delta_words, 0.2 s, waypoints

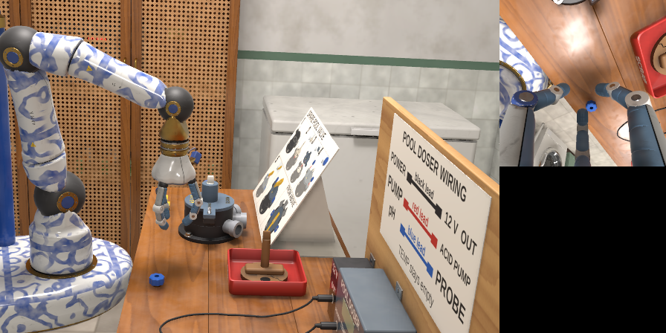R -136 554 1367, -1 100 2, 55 2 -83, 42, tips 0 -29 147, 25 14 147, -25 14 147. Camera 1507, 2 30 95, 100 -6 0

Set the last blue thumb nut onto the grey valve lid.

R left 11 down 27 near 46 ccw 7 open 1i500501500m500500500
